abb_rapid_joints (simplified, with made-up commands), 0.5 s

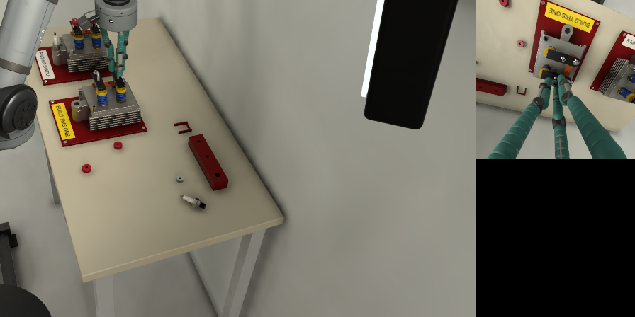R joints 6 -48 31 88 -20 72 -37, 512 253 1007, 0 0 -100, -86 51 0, 16. Torso joints 780. Base. Camera 224 -830 1808, 40 59 -70, 89 -42 15
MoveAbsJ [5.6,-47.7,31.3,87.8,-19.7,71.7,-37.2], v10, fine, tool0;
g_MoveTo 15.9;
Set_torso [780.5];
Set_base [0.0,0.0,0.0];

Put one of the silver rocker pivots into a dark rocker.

MoveAbsJ [6.2,-48.4,32.5,89.0,-18.6,68.7,-36.1], v30, fine, tool0;
g_MoveTo 9.8;
Set_base [0.0,-0.1,0.0];
